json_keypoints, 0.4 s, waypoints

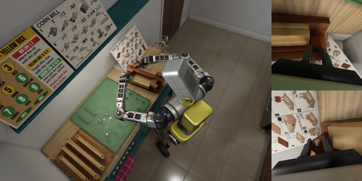R 658 -15 114, 64 30 -71, -64 -31 -71, 34. L 603 104 112, 48 -56 -68, 87 42 26, 30. Base. Camera -166 470 1279, 44 -23 -87, -59 -80 -9
{"right": {"points": [581.3, -50.7, 199.0, 675.2, -6.8, 133.0, 641.0, -23.2, 95.1]}, "left": {"points": [546.0, 170.6, 193.9, 625.1, 114.5, 118.9, 581.4, 93.1, 105.7]}, "base": [0.0, 0.0, 0.000]}

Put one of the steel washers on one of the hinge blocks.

{"right": {"points": [543.3, -80.5, 231.0, 633.7, -37.8, 159.4, 597.5, -54.9, 123.6]}, "left": {"points": [523.6, 216.1, 214.3, 599.3, 162.6, 134.0, 554.4, 145.2, 119.1]}}
